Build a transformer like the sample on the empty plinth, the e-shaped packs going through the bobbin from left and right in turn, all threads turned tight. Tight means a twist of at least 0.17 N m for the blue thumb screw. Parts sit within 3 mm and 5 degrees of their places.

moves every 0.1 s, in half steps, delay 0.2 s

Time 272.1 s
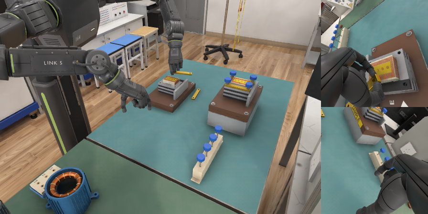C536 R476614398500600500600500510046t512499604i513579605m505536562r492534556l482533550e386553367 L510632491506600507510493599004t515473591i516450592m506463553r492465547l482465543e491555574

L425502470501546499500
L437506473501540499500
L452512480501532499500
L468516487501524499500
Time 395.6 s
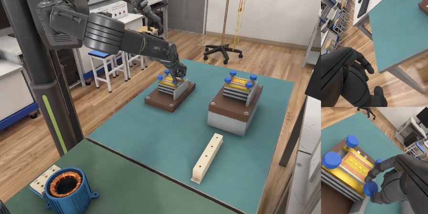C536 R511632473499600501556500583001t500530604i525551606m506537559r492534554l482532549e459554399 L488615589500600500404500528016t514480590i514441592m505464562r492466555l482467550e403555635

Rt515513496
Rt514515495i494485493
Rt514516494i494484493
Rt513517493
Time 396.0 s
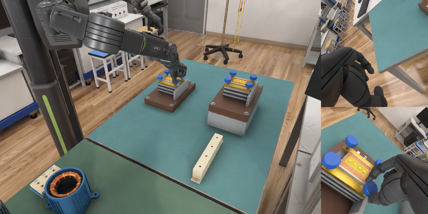C536 R511632473499600501556500583005t504527605i523552606m506537559r492534554l482532549e459554399 L488615589500600500404500528016t514480590i514441592m505464562r492466555l482467550e403555635

Rt512519493i497481493
Rt510519492i497481493
hold
Rt501498499i497501499
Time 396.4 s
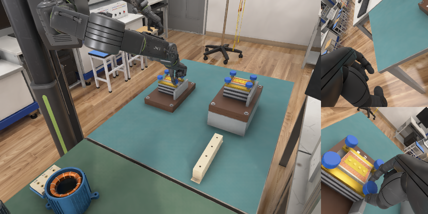C536 R511632473499600501556500583009t510525605i517555606m506537559r492534554l482532549e460554399 L488615589500600500404500528016t514480590i514441592m505464562r492466555l482467550e403555635

Rt499495500i500504500
Ri501504500
Rt494498500i505502500
Rt489502500i510498500
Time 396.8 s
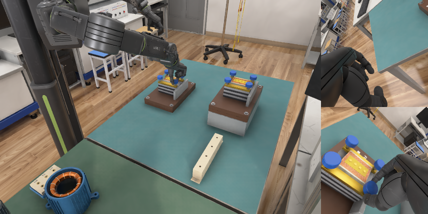C536 R511632473499600501556500583013t513522604i512559606m506537559r492534554l482532549e459554399 L488614589500600500404500528016t514480590i514441592m505464562r492466555l482467550e403555635

Rt486505500i512495500
Rt490507500i510493500
Rt498509500i502491499
Rt508514498i495486496
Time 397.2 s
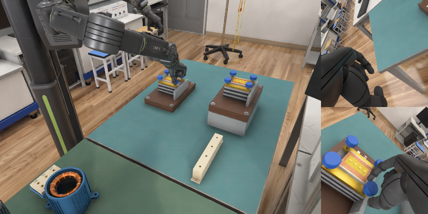C536 R511632473499600501556500583011t500523605i524557606m506537559r492534554l482532549e459554399 L488615588500600500404500528016t514480590i514441592m505464562r492466555l482467550e403555635

Rt514518497i492482494
Rt516511498i493486495
Rt515511498i493486495
Rt514512497i492486494
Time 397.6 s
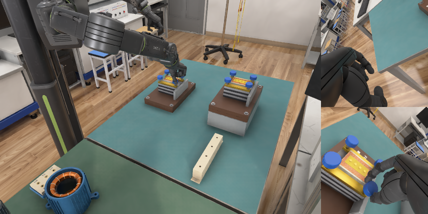C536 R511632473499600501556500583001t501530604i525550605m506537559r492534554l482532549e459554399 L488615589500600500404500528016t514480590i514441592m505464562r492466555l482467550e403555635

Rt514514495
Rt514516494i494484493
Rt513517493
Rt512518493
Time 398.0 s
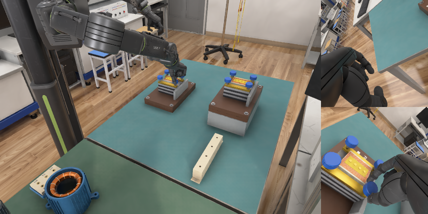C536 R511632473499600501556500583006t505526605i520554606m506537559r492534554l482532549e459554399 L488615589500600500404500528016t514480590i514441592m505464562r492466555l482467550e403555635

Rt510519492i497481493
hold
Rt502499500i496500500
Rt500497500i500503500
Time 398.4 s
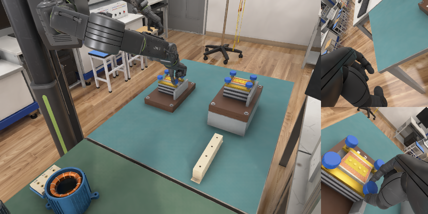C536 R511632473499600501556500583009t512524605i514556606m506537559r492534554l482532549e459554399 L488615589500600500404500528016t514480590i514441592m505464562r492466555l482467550e403555635

Rt499496500i500504500
Rt497497499i504502499
R499500499t491500500i508500500
Rt487504500i512496500
